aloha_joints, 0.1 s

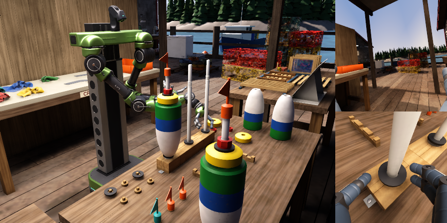R joints -45 36 65 -42 -59 155, 677 121 91, 59 -60 -54, -61 -77 18, 65, tips 0 -43 146, 12 39 146, -12 40 147. L joints 0 -39 132 -101 -73 154, 198 441 229, -36 83 43, 86 47 -20, 126, tips 0 92 135, 12 -92 135, -12 -92 135. Torso joints 437. Base. Camera 1426 -1178 726, -59 73 -34, 78 63 -1
[0.008, -0.682, 2.310, -1.771, -1.271, 2.693, 1.00, 0.000, 0.092, 0.135, 0.012, -0.092, 0.135, -0.012, -0.092, 0.135, -0.785, 0.630, 1.126, -0.732, -1.028, 2.704, 0.52, 0.000, -0.043, 0.146, 0.012, 0.039, 0.146, -0.012, 0.040, 0.147, 0.437, 0.000, 0.000, 0.000]

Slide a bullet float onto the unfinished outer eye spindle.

[0.040, -0.564, 2.190, -1.750, -1.198, 2.399, 1.00, 0.000, 0.074, 0.144, 0.012, -0.079, 0.142, -0.012, -0.079, 0.142, -0.842, 0.580, 1.258, -0.780, -1.159, 2.692, 0.50, 0.000, -0.041, 0.146, 0.012, 0.038, 0.146, -0.012, 0.040, 0.147, 0.437, 0.000, 0.000, 0.000]
